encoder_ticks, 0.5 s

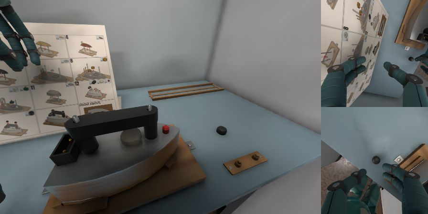R joints 115 -2 -91 87 -81 69 -36, 245 206 64, -1 1 -100, 82 -57 -1, 36, tips 0 -27 145, 12 26 147, -12 26 147. L joints 106 71 -88 101 -75 83 -109, 476 242 191, 0 0 -100, -93 -36 -1, 40, tips 0 30 146, 12 -27 146, -12 -28 147. Torso joints 473. Base. Head -8 32. Camera 197 -12 226, 84 -12 -53, -14 -99 0
3360,2021,1013,3034,1125,2828,1644,36,0,-27,145,12,26,147,-12,26,147,3251,2858,1047,3198,1191,2988,813,40,0,30,146,12,-27,146,-12,-28,147,473,0,0,2048,1957,2411

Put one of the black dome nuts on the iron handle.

3348,2013,1001,3020,1117,2819,1639,35,0,-27,145,12,25,147,-12,26,147,3251,2858,1047,3197,1191,2988,812,41,0,30,145,12,-28,146,-12,-28,147,473,0,0,2048,1956,2410
